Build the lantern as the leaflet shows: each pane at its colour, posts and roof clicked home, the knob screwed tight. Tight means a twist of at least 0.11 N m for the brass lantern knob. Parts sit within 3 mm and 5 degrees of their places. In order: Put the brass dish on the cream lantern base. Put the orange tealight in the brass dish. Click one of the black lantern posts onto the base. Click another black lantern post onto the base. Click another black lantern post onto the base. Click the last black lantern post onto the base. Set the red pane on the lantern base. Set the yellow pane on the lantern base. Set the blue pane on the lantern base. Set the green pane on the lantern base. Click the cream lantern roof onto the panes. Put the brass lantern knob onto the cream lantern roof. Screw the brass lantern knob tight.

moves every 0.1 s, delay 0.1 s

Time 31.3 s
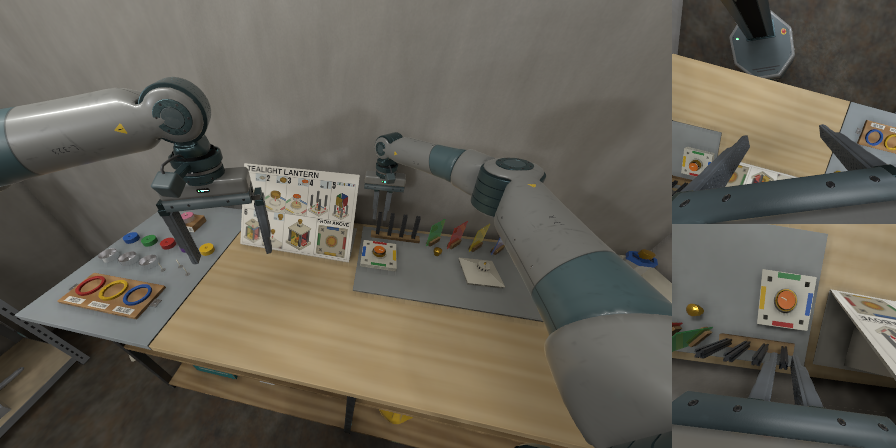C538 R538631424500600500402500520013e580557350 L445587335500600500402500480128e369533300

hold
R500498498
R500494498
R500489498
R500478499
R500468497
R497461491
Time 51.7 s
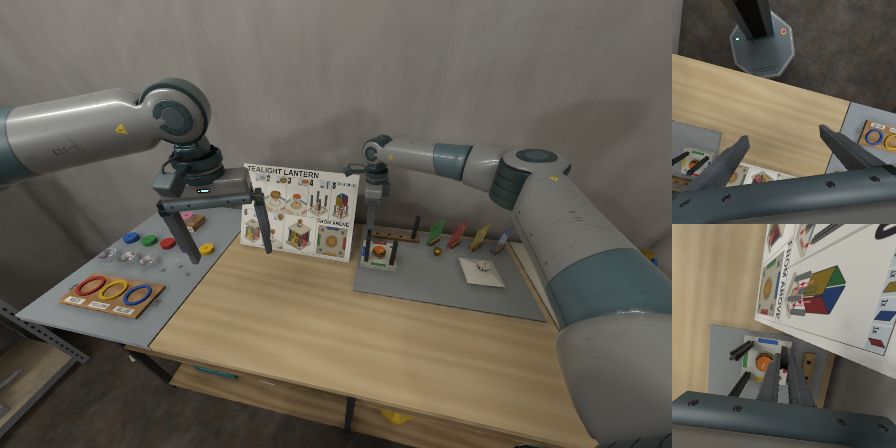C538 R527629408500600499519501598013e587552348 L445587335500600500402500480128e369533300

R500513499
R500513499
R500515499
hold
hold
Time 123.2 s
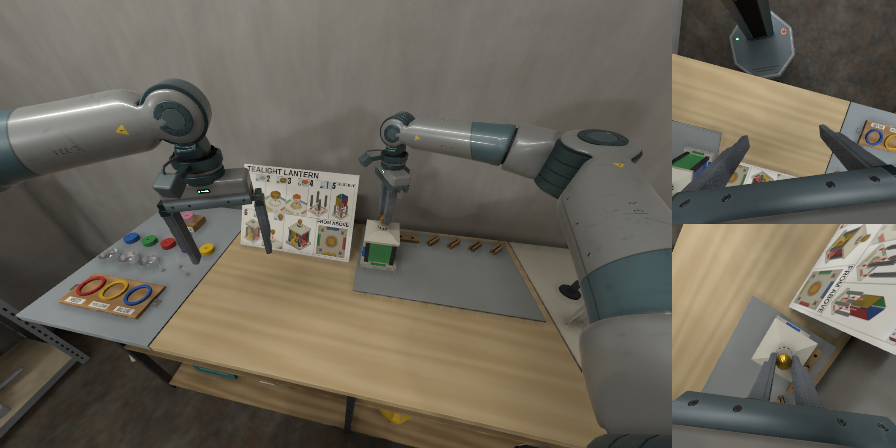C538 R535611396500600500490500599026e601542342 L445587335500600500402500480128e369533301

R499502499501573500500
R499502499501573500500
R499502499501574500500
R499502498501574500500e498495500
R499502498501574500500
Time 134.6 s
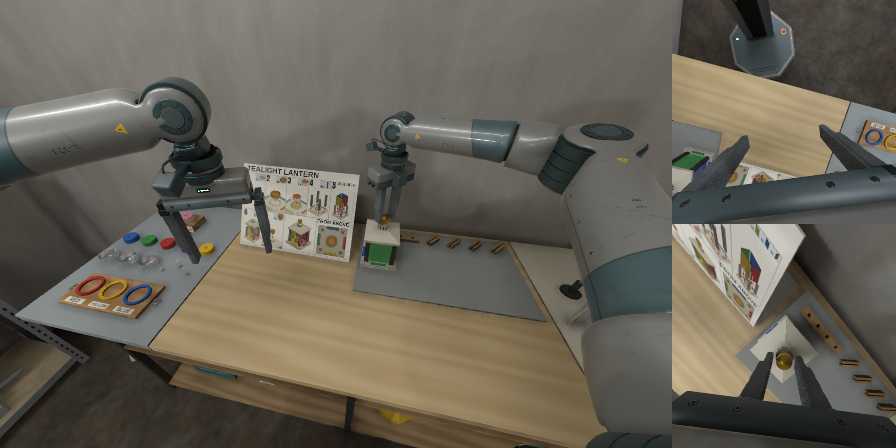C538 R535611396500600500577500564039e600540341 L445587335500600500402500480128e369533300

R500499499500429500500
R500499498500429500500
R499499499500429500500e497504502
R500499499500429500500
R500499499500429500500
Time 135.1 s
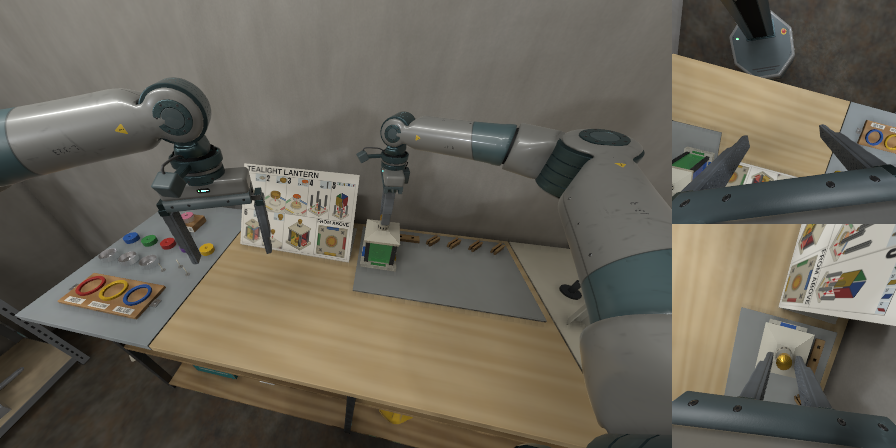C538 R535611396500600500499500600039e601542341 L445587335500600500402500480128e369533300

R500499499500429500500
R499499498500429499500
R499499498500429499500
R500499498500433499500e497504502
R500499499500451500500
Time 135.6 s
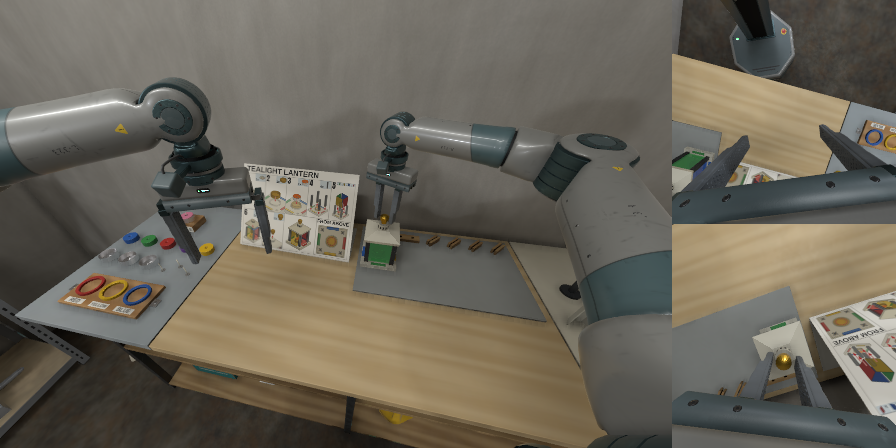C538 R535611396500600500416500555039e601544341 L445587335500600500402500480128e369533300

R500499499500472500500
hold
R500499499500497500461
hold
R500499499500500500500
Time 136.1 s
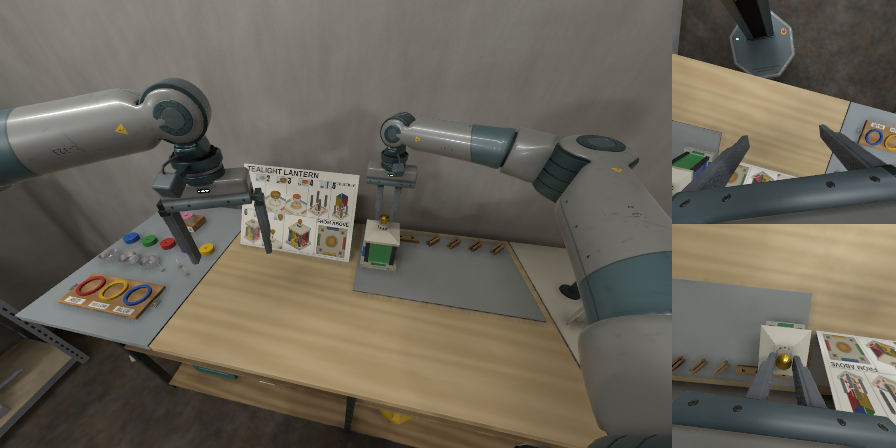C538 R535611396500600500403500524027e601544342 L445587335500600500402500480128e369533300

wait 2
R499500499
R499502499500503500500
R499502499500522500500
R499502499500543500500
R499502499500560500500e495497502
R499502499500567500500
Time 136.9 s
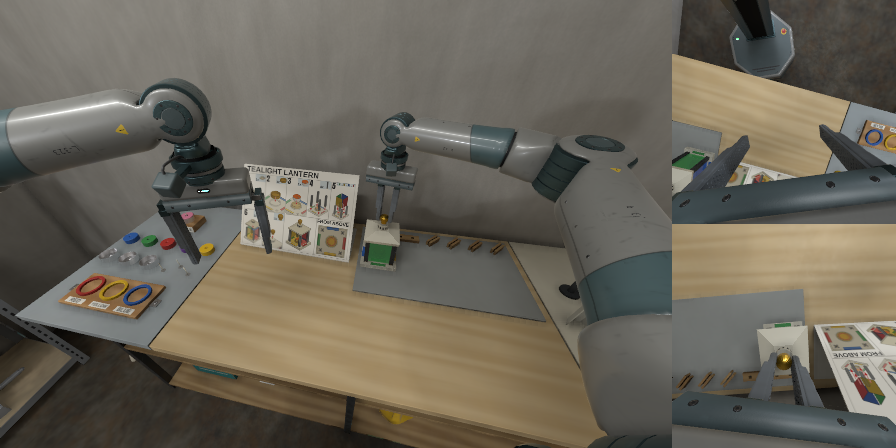C538 R535611396500600500413500548026e601544342 L445587335500600500402500480128e369533301

R499502499500570500500
R499502499500571500500
R500502499500572500500
R500502499501572500500e497496501
R499502499501572500500
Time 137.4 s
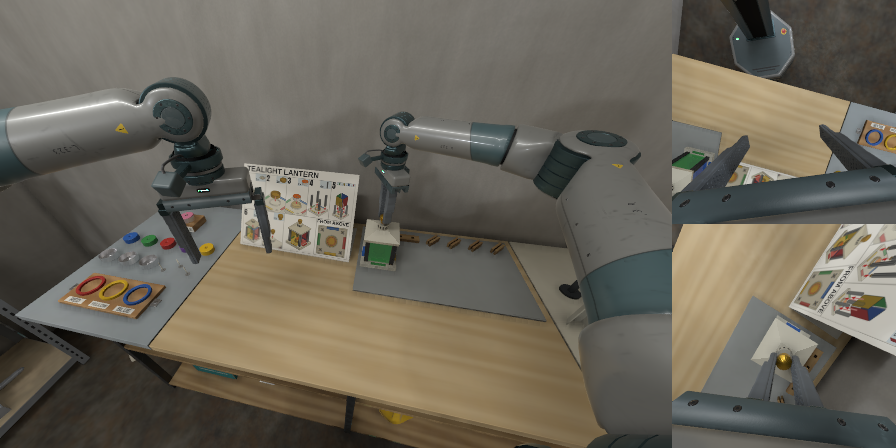C538 R535611396500600500499500600026e600542342 L445587335500600500402500480128e369533301

R499502499501572500500
R499502499501572500500
R499502499501572500500
R499502499501572500500e496494501
R499502499501572500500
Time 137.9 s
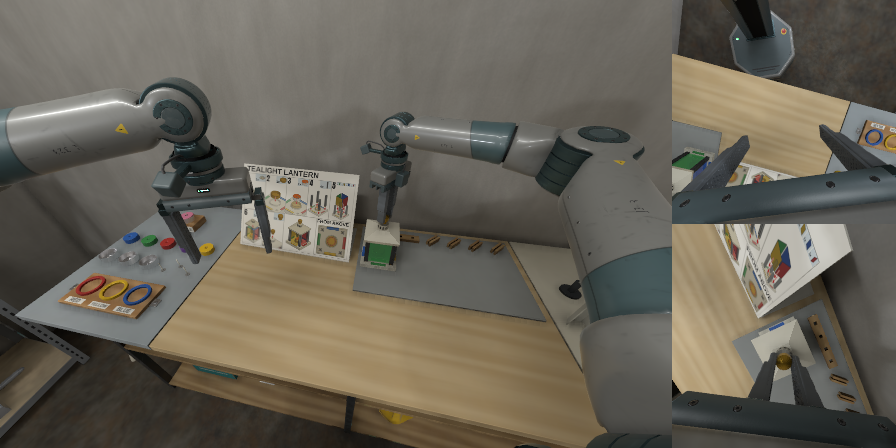C538 R535611396500600500577500564026e600541342 L445587335500600500402500480128e369533301

R499502499501572500500
R499502499501572500500
R499502498501572500500
R499502498501572500500
R499502498500572500500e496495501
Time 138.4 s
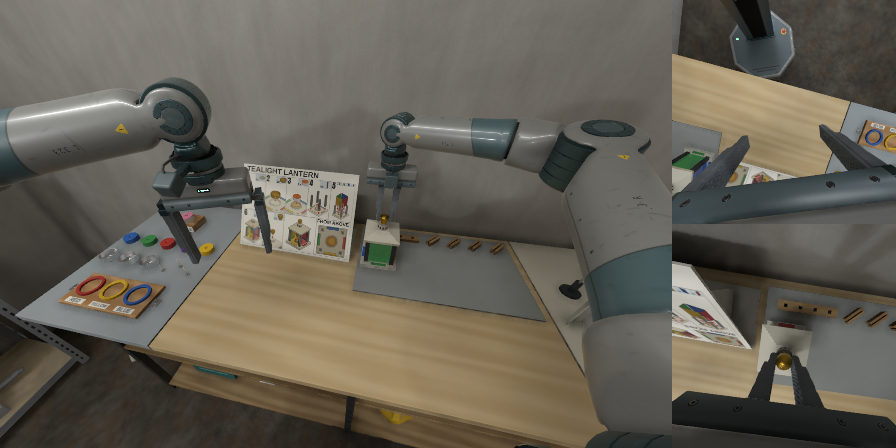C538 R535611396500600500596500471026e600538341 L445587335500600500402500480128e369533301

R499502498500571500500
R499502498500571500500
R499502498500572500500
R499502499500572500500
R499502499500568500500e495494501
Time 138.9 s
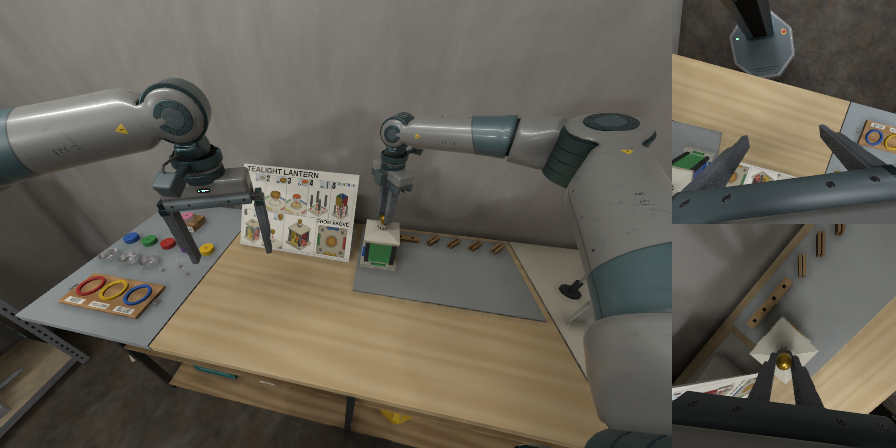C538 R535611396500600500529500404026e600536341 L445587335500600500402500480128e369533301

R499502499500550500500
R499502499500529500500
hold
hold
hold
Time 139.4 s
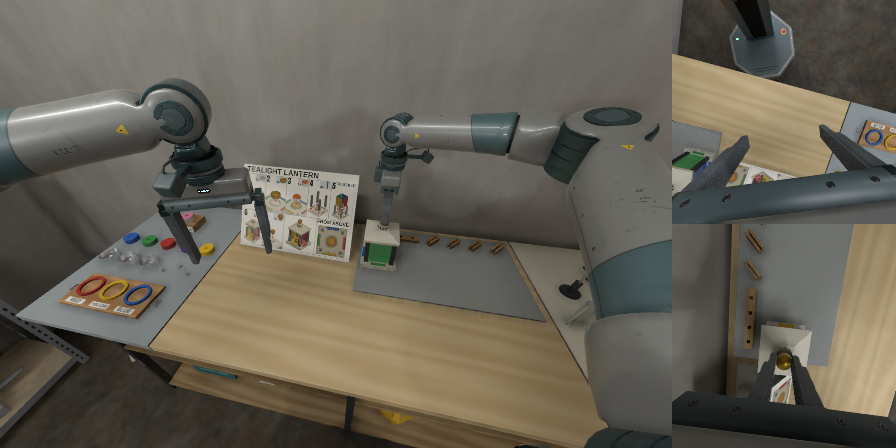C538 R535611396500600500477500403026e599534341 L445587335500600500402500480128e369533301

hold
R499500499
R499499499500500500513
hold
hold
R500497498
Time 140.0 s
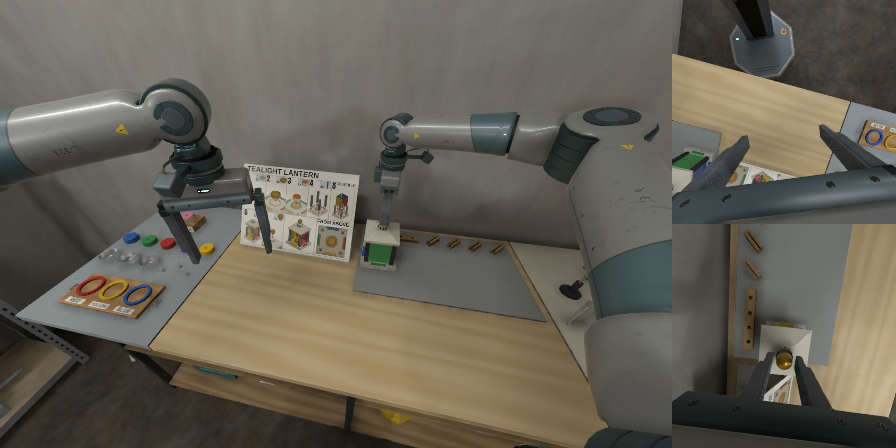C538 R535612396500600500476500403039e599534341 L445587335500600500402500480128e369533300

R500497498500497500500
R500498498500479500500
R500499499500457500500
R500500499500440500500
R500499499500433500500
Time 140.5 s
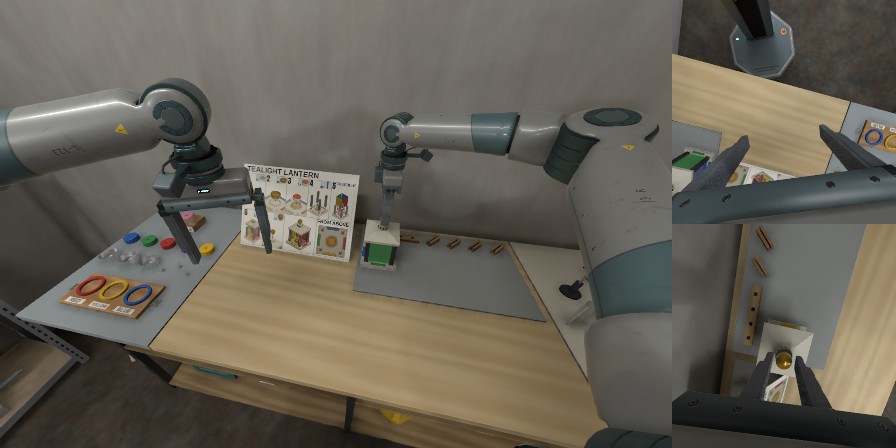C538 R535611396500600500494500400039e599534341 L445587335500600500402500480128e369533300

R500499498500430500500
R500499498500429500500e498506502
R500499498500429500500
R499499499500429500500
R499499499500429500500
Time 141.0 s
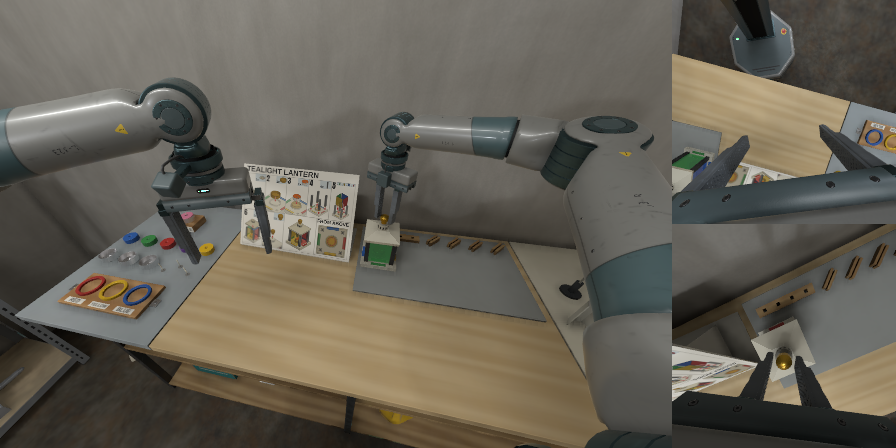C538 R535611396500600500578500437039e600537341 L445587335500600500402500480128e369533300

R500499499500429500500
R500499499500429500500e498505502
R500499499500429500500
R500499499500429500500
R500499498500429500500
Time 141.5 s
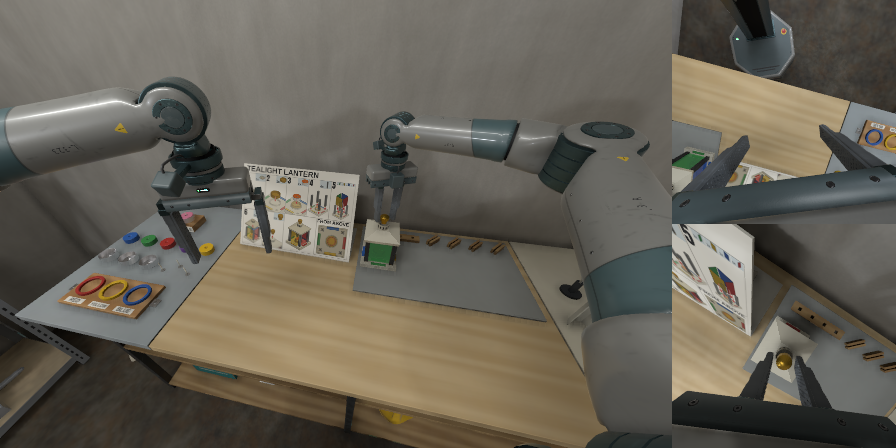C538 R535611396500600500592500539039e600540341 L445587335500600500402500480128e369533300

R500499498500429500500
R500499498500429500500
R500499499500429500500e496504503
R499499499500429500500
R499499499500429499500
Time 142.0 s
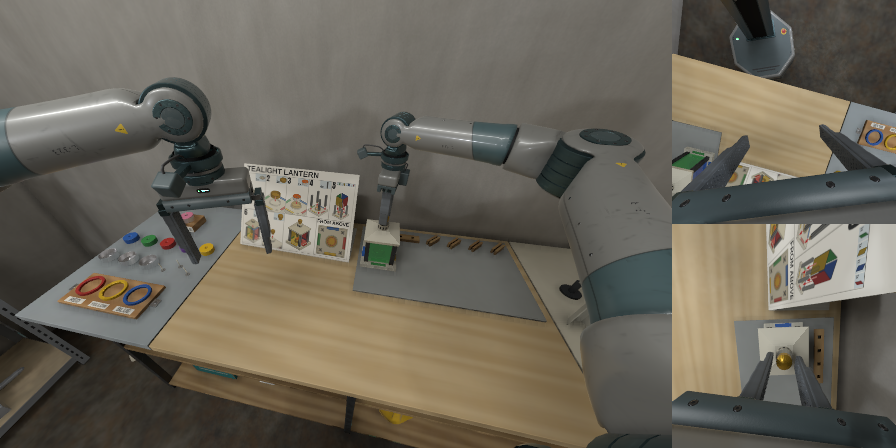C538 R535611396500600500528500596039e601542341 L445587335500600500402500480128e369533300

R499499499500429499500
R500499499500429499500
R500499499499429500500
R500499499499429500500e498503501
R500499499499433500500
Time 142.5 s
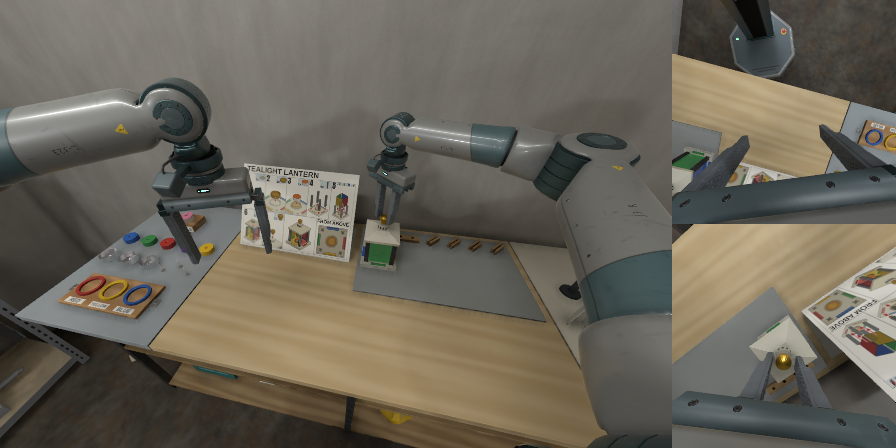C538 R535611396500600500436500576039e601544341 L445587335500600500402500480128e369533300

R500499498500451500500
R499499498500472500500
hold
R500499499500496500461
hold
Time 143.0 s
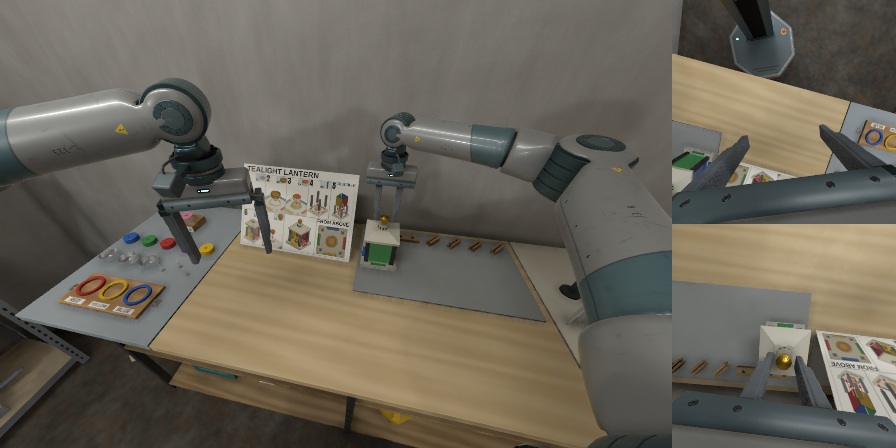C538 R535611396500600500403500524039e601544342 L445587335500600500402500480128e369533300

hold
hold
hold
R499500499
R499502499500504500500
R499502499500522499500
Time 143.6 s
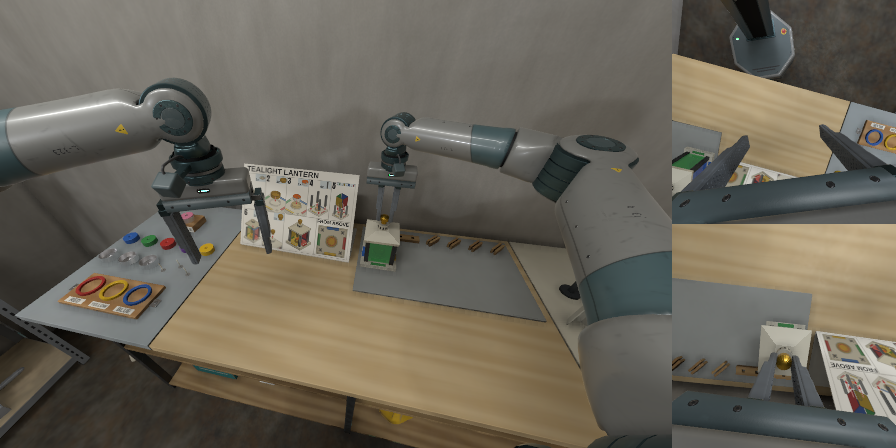C538 R535611396500600500403500523026e601544342 L445587335500600500402500480128e369533300

R499502499500543500500
R500502499500560500500
R500502499500568500500e497497501
R500502499500571500500
R500502499500571500500
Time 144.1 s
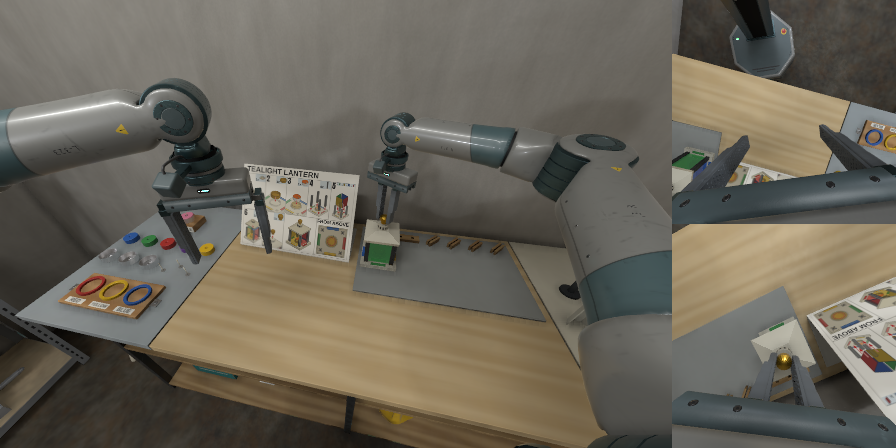C538 R535611396500600500436500577026e601544342 L445587335500600500402500480128e369533301

R500502499500572500500
R500502499500572500500
R499502499500572500500
R499502499500572500500e495496502
R499502499500571500500
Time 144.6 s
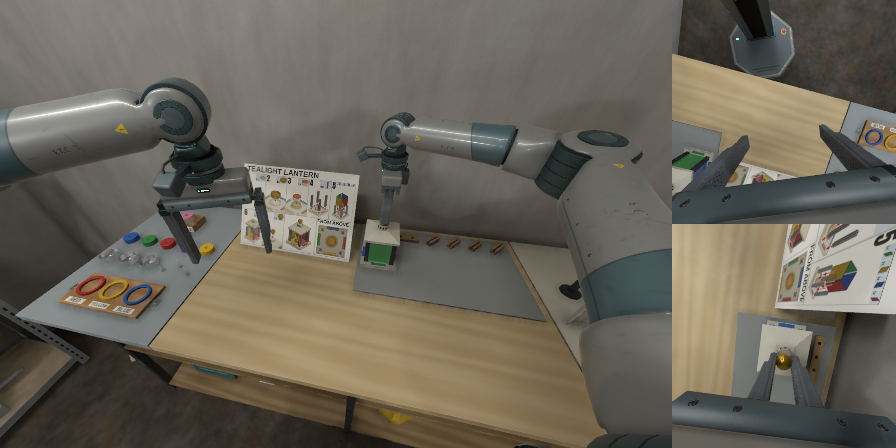C538 R535611396500600500529500596026e601542342 L445587335500600500402500480128e369533301

R500502499500571500500
R500502498500572500500
R500502498500572500500
R500502498500572500500e495495502
R499502498500572500500
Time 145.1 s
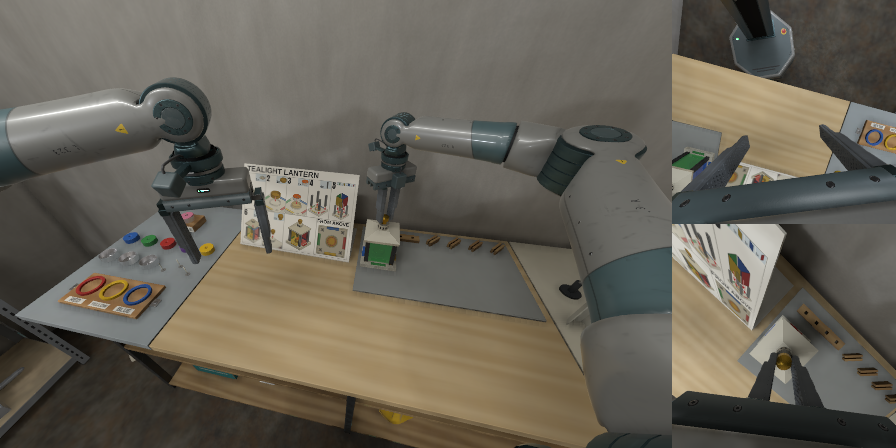C538 R535611396500600500596500530026e601540341 L445587335500600500402500480128e369533301

R499502498500572500500
R499502498500572500500
R499502498500572500500
R499502498500571500500e495493501
R499502498500571500500
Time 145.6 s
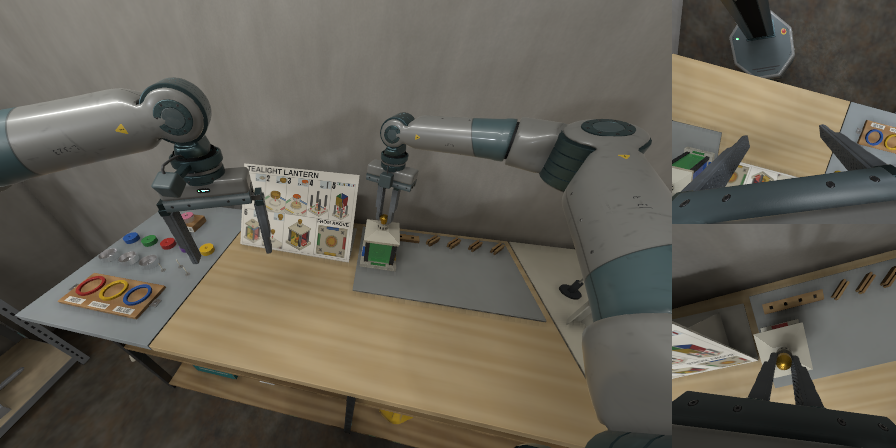C538 R535611396500600500577500437026e600538341 L445587335500600500402500480128e369533301

R499502498500572500500
R499502498500572500500
R499502499500569500500
R500502499500551500500
R500501499500531500500
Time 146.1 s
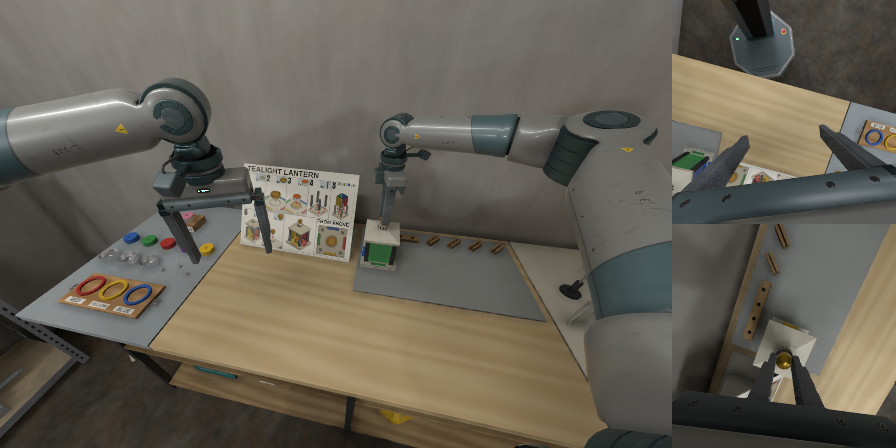C538 R535612396500600500488500401027e599535341 L445587335500600500402500480128e369533301

hold
hold
hold
hold
R501499498
R501497498500502500513
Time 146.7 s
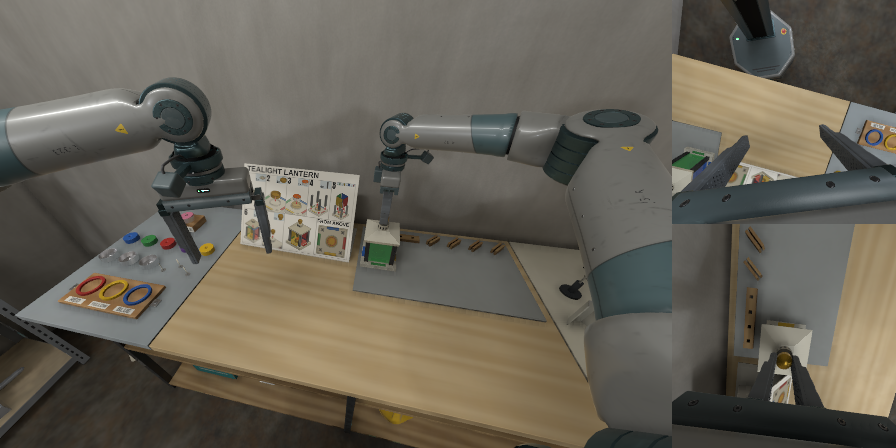C538 R535612396500600500478500403026e599535341 L445587335500600500402500480128e369533300

hold
hold
hold
R500498499500500500506
R500495499
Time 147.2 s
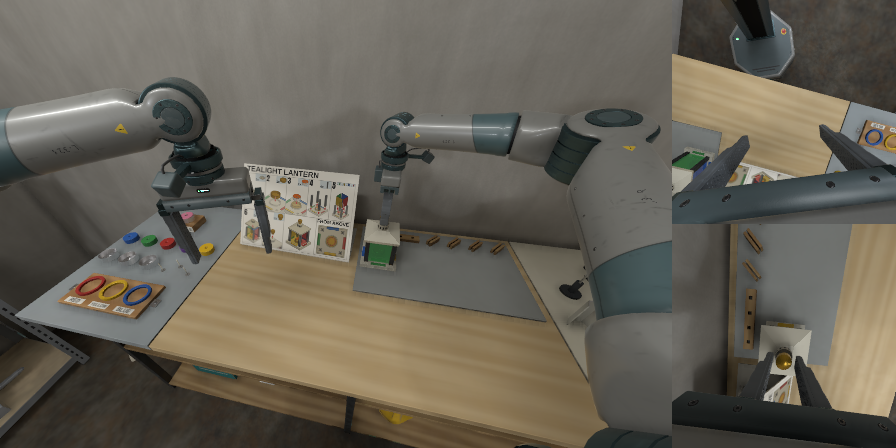C538 R535611396500600500476500403045e600534340 L445587335500600500402500480128e369533300

R499489499500500500505
R499479499
R499469498500500500505
R500458492
R500452483500500499505
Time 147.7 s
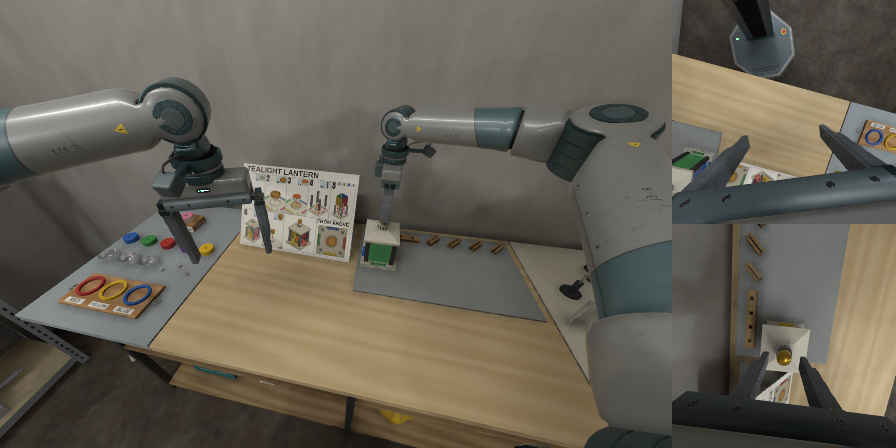C538 R535606396500600500476500403055e599532340 L445587335500600500402500480128e369533300

R499454470
R498461459500500500505e513478486
R499471455500500500500
R499478458500500500505
R500486467
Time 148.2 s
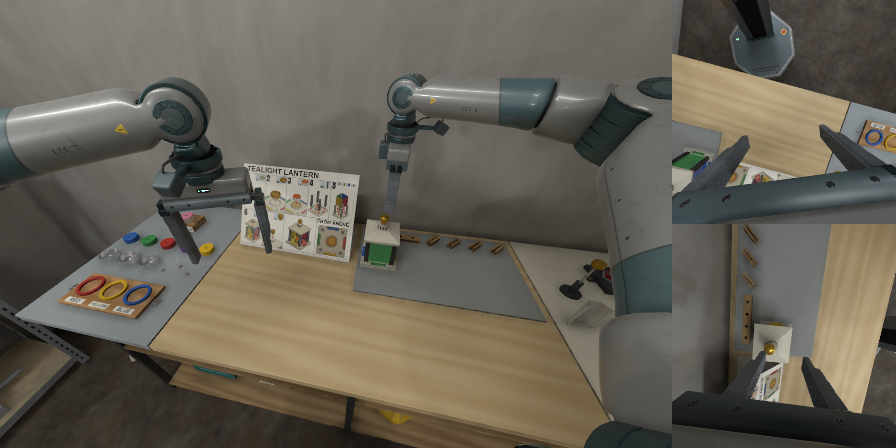C538 R534590385500600500476500403065e604523335 L445587335500600500402500480128e369533300

R499491476
R499495486
hold
hold
hold
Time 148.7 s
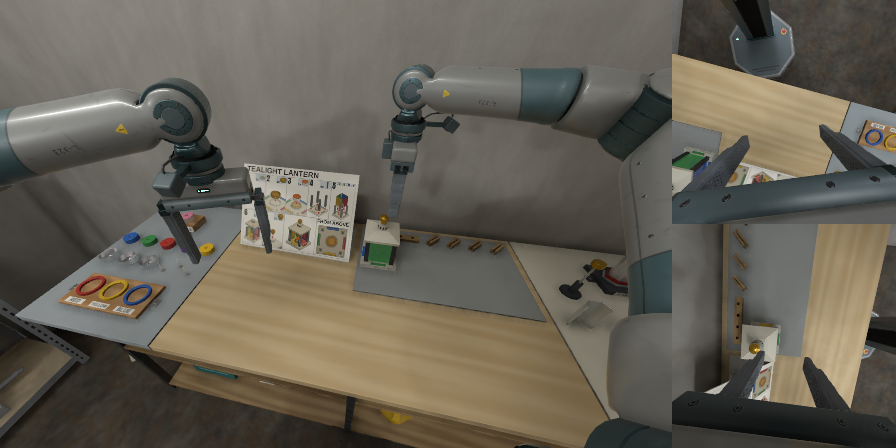C538 R534586376500600500476500403070e607521332 L445587335500600500402500480128e369533300

hold
hold
hold
hold
hold
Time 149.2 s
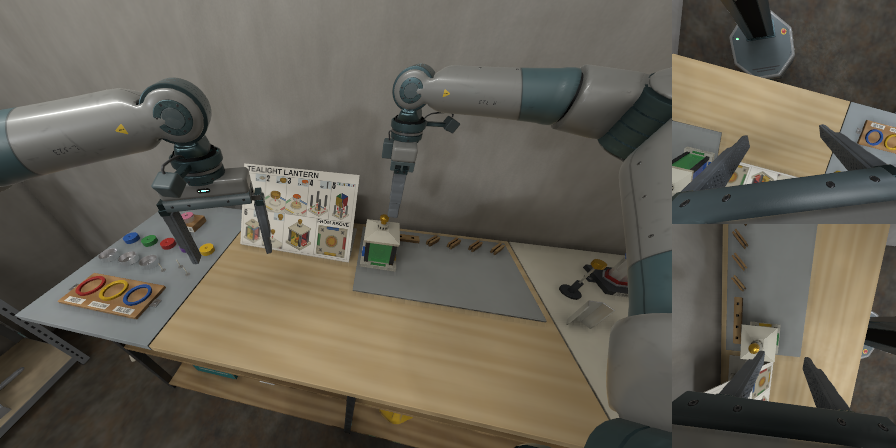C538 R534586376500600500476500403070e607521332 L445587335500600500402500480128e369533300

hold
hold
hold
hold
hold
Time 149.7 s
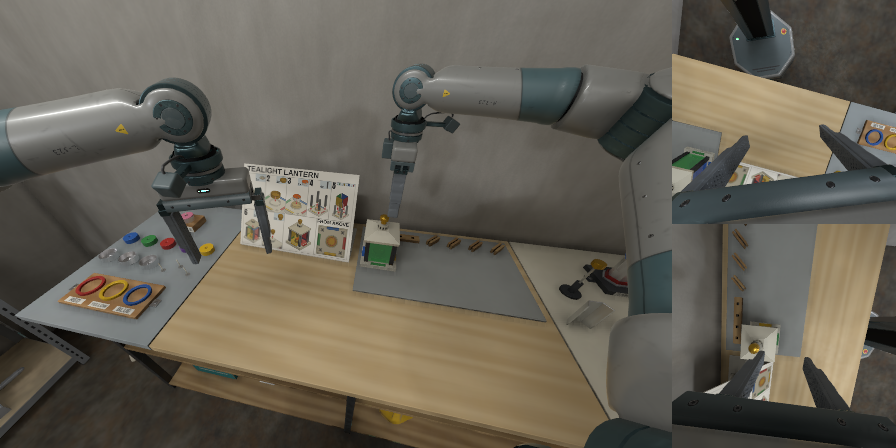C538 R534586376500600500476500403070e607521332 L445587335500600500402500480128e369533300

done
